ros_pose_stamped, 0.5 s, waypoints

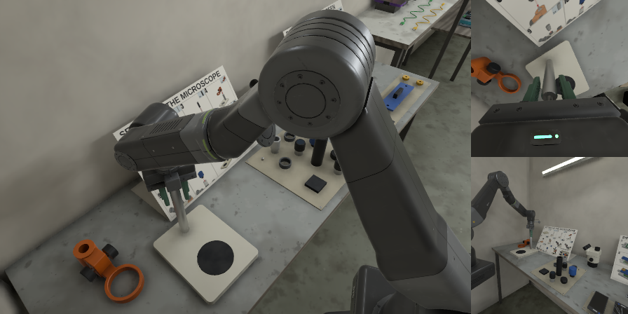R 621 -109 952, 0 0 -100, -76 -65 0, 38. Base. Camera 312 274 1564, 25 -65 -72, -94 -33 -3
pose: {position: {x: 0.6209, y: -0.1088, z: 0.9522}, orientation: {x: 0.908, y: -0.420, z: 0.001, w: 0.001}}
gripper: {position: 0.0378}
base: {forward: 0.0000, left: 0.0000, turn_left: 0.000}

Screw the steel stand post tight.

pose: {position: {x: 0.6208, y: -0.1088, z: 0.9530}, orientation: {x: 0.989, y: 0.149, z: -0.002, w: 0.001}}
base: {forward: -0.0001, left: 0.0000, turn_left: 0.000}
